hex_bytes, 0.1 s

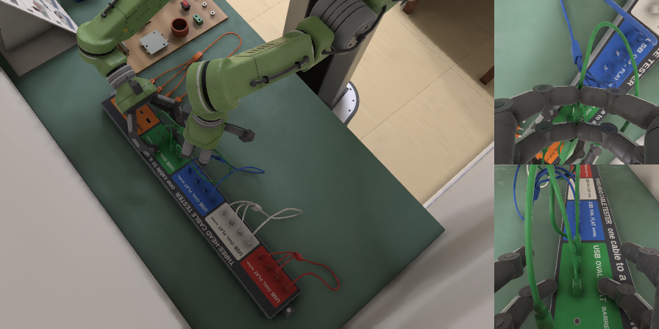R -127 925 414, 58 43 -69, -76 -1 -65, 81, tips 18 -47 146, 18 49 149, -18 29 145, -18 -28 145. L -40 850 369, -10 99 4, -35 0 -94, 0, tips 18 8 131, 18 -5 131, -18 -6 131, -18 7 131. Base. Camera 980, 6 93 36, 100 -6 0

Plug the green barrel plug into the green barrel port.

8008008008008008004A8800800800800800800800800800800800800800800800800800800FFF800800800800800800800800800800800800800800800
